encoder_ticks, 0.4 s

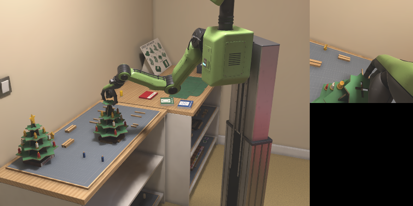R joints 16 30 102 -95 59, 521 -400 229, 6 4 -100, 49 -87 0, 39, tips 15 10 114, 15 83 114, 7 44 64, -10 42 58. Torso joints 854. Base. Camera 760 1354 949, -25 -89 -38, -96 28 -1
2227,2387,3207,966,2723,39,15,10,114,15,83,114,7,44,64,-10,42,58,854,0,0,2048

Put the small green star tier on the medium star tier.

2222,2380,3196,973,2728,24,15,16,114,15,77,114,7,44,64,-10,41,58,854,0,0,2048
